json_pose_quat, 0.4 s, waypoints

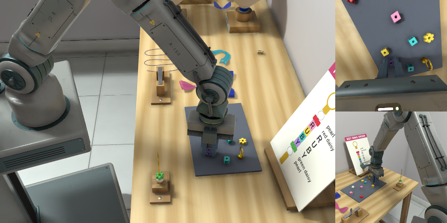R 459 -294 19, 0 1 -100, 87 -48 0, 13. Camera 166 -871 798, 21 68 -70, 95 -32 -2
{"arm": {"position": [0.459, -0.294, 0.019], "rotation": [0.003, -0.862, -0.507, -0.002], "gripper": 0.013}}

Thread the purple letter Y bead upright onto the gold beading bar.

{"arm": {"position": [0.455, -0.296, 0.036], "rotation": [0.003, -0.873, -0.489, -0.002], "gripper": 0.000}}
